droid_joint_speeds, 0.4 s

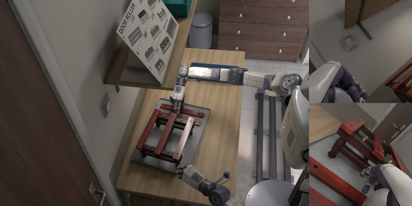R joints 54 43 -37 41 -74 85 90, 624 -388 58, 8 25 -97, 28 92 26, 59, tips 24 16 127, 25 108 123, 6 73 122, -10 38 62, -22 38 57. L joints 42 54 -49 113 -146 16 -149, 608 122 222, 58 -47 -67, -52 42 -74, 0, tips 21 -44 81, 18 -48 124, 6 -44 74, -10 -40 66, -22 -38 59. Torso joints 685. Base. Camera 561 825 1504, 11 -65 -75, -99 -5 -10

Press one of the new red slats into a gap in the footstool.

[0.00, 0.00, 0.00, 0.00, 0.00, 0.00, 0.00, 0.00, -0.009, -0.005, -0.002, 0.000, 0.000, 0.000, 0.000, 0.007, -0.001, 0.000, 0.003, 0.004, -0.001, 0.003, 0.008, 0.00, 0.00, 0.00, 0.00, 0.00, 0.00, 0.00, 1.00, 0.000, 0.000, 0.000, 0.000, 0.000, 0.000, 0.000, 0.000, 0.000, 0.000, 0.000, 0.000, 0.000, 0.000, 0.000, 0.000, 0.000, 0.000, 0.000]
